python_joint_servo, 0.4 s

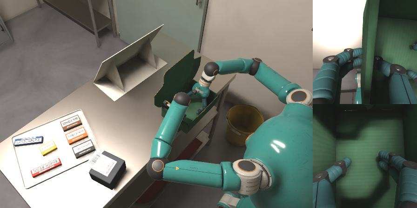R joints 94 49 -46 105 90 -82 70, 497 0 24, 1 47 -88, 100 3 3, 56, tips 0 -37 145, 12 36 146, -12 36 146. L joints 98 62 -50 114 84 -95 163, 507 129 29, 18 -11 -98, 1 -99 11, 4, tips 0 10 143, 12 -11 144, -12 -11 144. Torso joints 362. Base. Camera 63 755 1158, 41 -45 -79, -74 -67 0
right.servo_j([1.642, 0.857, -0.807, 1.830, 1.566, -1.434, 1.224])
right.gripper.move(0.056)
right.move_thumb(0.000, -0.037, 0.145)
right.move_index(0.012, 0.036, 0.146)
right.move_middle(-0.012, 0.036, 0.146)
left.servo_j([1.715, 1.082, -0.880, 1.984, 1.468, -1.663, 2.848])
left.gripper.move(0.004)
left.move_thumb(0.000, 0.010, 0.143)
left.move_index(0.012, -0.011, 0.144)
left.move_middle(-0.012, -0.011, 0.144)
torso.move(0.362)
base.move(0.000, 0.000, 0.000)

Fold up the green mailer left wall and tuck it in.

right.servo_j([1.628, 0.843, -0.819, 1.793, 1.580, -1.436, 1.203])
right.gripper.move(0.062)
right.move_thumb(0.000, -0.038, 0.146)
right.move_index(0.012, 0.036, 0.147)
right.move_middle(-0.012, 0.046, 0.149)
left.servo_j([1.735, 1.043, -0.927, 1.967, 1.426, -1.702, 2.862])
left.gripper.move(0.000)
left.move_thumb(0.000, -0.007, 0.134)
left.move_index(0.012, 0.004, 0.137)
left.move_middle(-0.012, 0.007, 0.136)
